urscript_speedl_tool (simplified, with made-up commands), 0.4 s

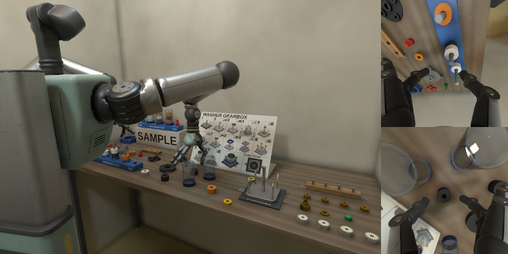R 3 408 1002, 0 99 -14, -95 -5 -31, 61, tips 0 -41 145, 23 101 131, 0 38 147, -23 102 129. L -430 313 1181, -12 96 26, -79 7 -61, 61, tips 0 40 145, 23 -101 131, 0 -39 146, -23 -102 130. Base. Camera 1291, -1 22 97, 100 3 0

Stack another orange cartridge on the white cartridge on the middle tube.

right: speedl(in_tool([-0.001, -0.001, 0.000, 0.00, 0.00, 0.00]), a=5)
right: rq_move(131)
right: set_thumb([0.000, 0.000, 0.000])
right: set_index([0.000, 0.000, 0.000])
right: set_middle([0.000, 0.000, 0.000])
right: set_ring([0.000, 0.000, 0.000])
left: speedl(in_tool([-0.058, -0.124, 0.066, -0.06, 0.24, -0.66]), a=5)
left: rq_move(129)
left: set_thumb([0.000, 0.000, 0.000])
left: set_index([0.000, -0.002, -0.003])
left: set_middle([0.000, 0.000, 0.000])
left: set_ring([0.000, -0.004, -0.004])
set_base([0.000, 0.000, 0.000])
